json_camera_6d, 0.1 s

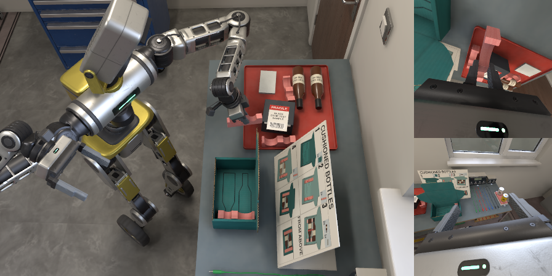R -276 97 1023, 87 49 10, -26 61 -75, 110. L 139 -73 1528, 43 44 79, -11 -85 52, 21. Base. Camera 1438, -7 -52 -85
{"right": {"position": [-0.276, 0.097, 1.023], "rotation": [0.428, -0.619, -0.658, -0.261, 0.613, -0.746], "gripper": 0.110}, "left": {"position": [0.139, -0.073, 1.528], "rotation": [-0.898, 0.308, 0.315, -0.106, -0.845, 0.523], "gripper": 0.021}, "base": [0.000, 0.000, 0.000]}

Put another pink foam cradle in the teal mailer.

{"right": {"position": [-0.276, 0.098, 1.023], "rotation": [0.427, -0.619, -0.659, -0.261, 0.613, -0.746], "gripper": 0.110}, "left": {"position": [0.097, -0.045, 1.521], "rotation": [-0.905, 0.262, 0.335, -0.054, -0.852, 0.521], "gripper": 0.019}, "base": [0.000, 0.000, 0.000]}
